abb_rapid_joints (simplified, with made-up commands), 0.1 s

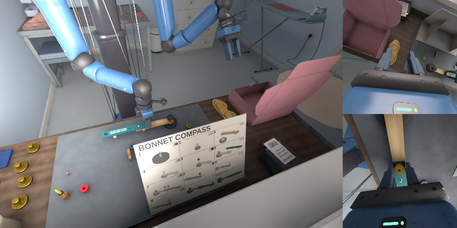R joints -31 1 93 0 -94 129, 391 -31 66, 1 0 -100, 99 -15 0, 32. L joints 40 4 135 25 -107 154, 444 408 346, 61 0 -79, 0 -100 0, 45. Torso joints 752. Base. Camera 855 -206 689, -54 38 -75, 53 85 4
T_ROB_R: MoveAbsJ [-30.7,0.7,93.4,0.1,-93.7,129.0], v10, fine, tool0;
T_ROB_R: g_MoveTo 31.9;
T_ROB_L: MoveAbsJ [40.3,3.9,135.1,24.6,-106.8,153.8], v10, fine, tool0;
T_ROB_L: g_MoveTo 44.6;
Set_torso [751.9];
Set_base [0.0,0.0,0.0];

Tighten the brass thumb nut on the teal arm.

T_ROB_R: MoveAbsJ [-30.6,0.8,93.2,0.2,-93.7,103.2], v10, fine, tool0;
Set_base [-0.1,0.0,0.0];
